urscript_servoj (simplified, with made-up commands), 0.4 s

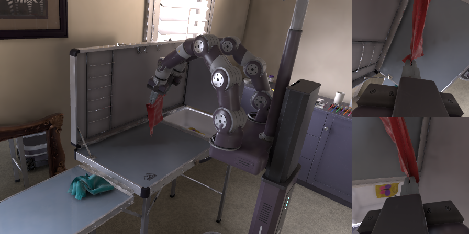R joints -8 26 21 73 0 38 -98, 598 -117 1045, 36 5 -93, 89 27 36, 2. L joints -14 18 22 87 1 33 -60, 541 72 1046, 34 -9 -94, -91 -30 -30, 2. Torso joints 713. Base. Camera -379 1268 1580, 50 -78 -37, -81 -57 11
right: servoj([-0.1339, 0.4565, 0.3649, 1.2801, -0.0013, 0.6699, -1.7188])
right: rq_move(249)
left: servoj([-0.2365, 0.3106, 0.3775, 1.5136, 0.0106, 0.5807, -1.0504])
left: rq_move(249)
set_torso([0.713])
set_base([0.000, 0.000, 0.0000])

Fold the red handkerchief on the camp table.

right: servoj([-0.1449, 0.5066, 0.3655, 1.2359, 0.0033, 0.6122, -1.5033])
right: rq_move(250)
left: servoj([-0.1814, 0.4859, 0.3266, 1.3227, -0.0040, 0.5952, -1.3007])
left: rq_move(243)
